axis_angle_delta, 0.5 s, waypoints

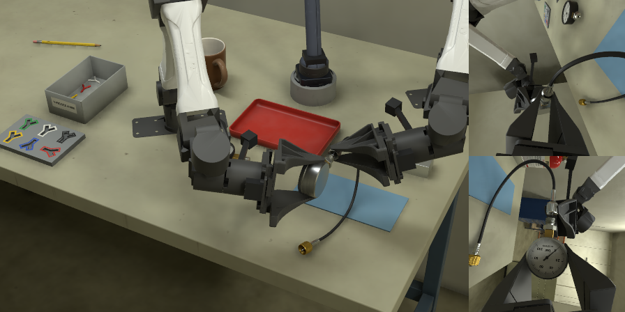R 446 -98 143, 22 97 -13, -26 18 95, 62. L 389 -44 144, -8 -97 -23, 23 21 -95, 19. Camera 1406 -337 969, -78 9 -62, 13 99 -3

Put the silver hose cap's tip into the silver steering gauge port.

right rotation: 0.13 -0.99 -0.06 0.1; gripper: 6.1
left position: 0.3 -0.5 0.0; rotation: -0.79 0.55 0.28 0.4; gripper: 1.4
